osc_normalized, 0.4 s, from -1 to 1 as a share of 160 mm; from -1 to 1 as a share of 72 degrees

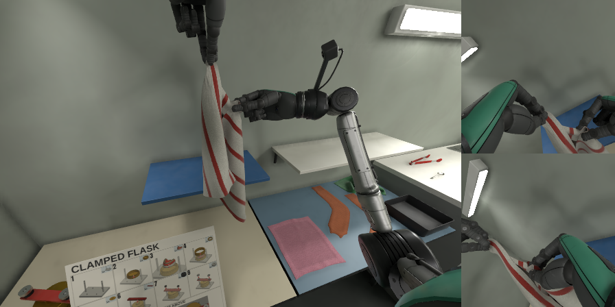R 455 -150 1448, -9 98 -16, 100 9 1, 0, tips 17 37 125, 24 51 126, 8 49 126, -10 43 56, -22 41 51. L 454 -95 1552, 38 -8 -92, -92 -3 -38, 0, tips 14 -40 125, 23 -44 123, 6 -49 126, -10 -43 56, -22 -42 51. Base. Head -17 28. Camera 88 -26 1537, 84 -25 -48, -29 -96 0

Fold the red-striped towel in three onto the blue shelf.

[0.000, 0.000, 0.000, 0.000, 0.000, 0.000, 1.00, 0.000, 0.000, 0.000, 0.000, 0.000, 0.000, 0.000, 0.000, 0.000, 0.000, 0.000, 0.000, 0.000, 0.000, 0.000, 0.001, 0.002, 0.003, 0.000, 0.000, 0.000, 1.00, 0.000, 0.000, 0.000, 0.000, 0.000, 0.000, 0.000, 0.000, 0.000, 0.000, 0.000, 0.000, 0.000, 0.000, 0.000, 0.000, 0.000, 0.000, 0.000, 0.000]
